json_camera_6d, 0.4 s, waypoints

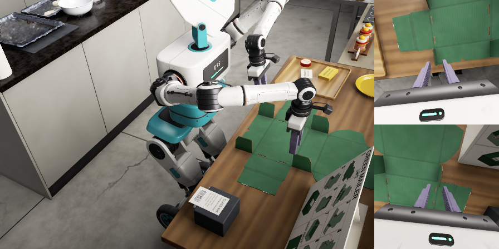R 396 80 1346, 8 75 66, -50 60 -62, 40. L 329 -118 1595, 23 81 55, -50 58 -64, 40. Base. Camera 1869, -8 -77 -63
{"right": {"position": [0.396, 0.080, 1.346], "rotation": [0.862, 0.280, -0.422, -0.500, 0.605, -0.620], "gripper": 0.040}, "left": {"position": [0.329, -0.118, 1.595], "rotation": [0.833, 0.130, -0.538, -0.504, 0.578, -0.642], "gripper": 0.040}, "base": [0.000, 0.000, 0.000]}

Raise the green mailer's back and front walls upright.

{"right": {"position": [0.423, 0.093, 1.329], "rotation": [0.862, 0.271, -0.429, -0.502, 0.579, -0.642], "gripper": 0.040}, "left": {"position": [0.329, -0.118, 1.594], "rotation": [0.834, 0.132, -0.536, -0.505, 0.577, -0.642], "gripper": 0.040}, "base": [0.000, 0.000, 0.000]}
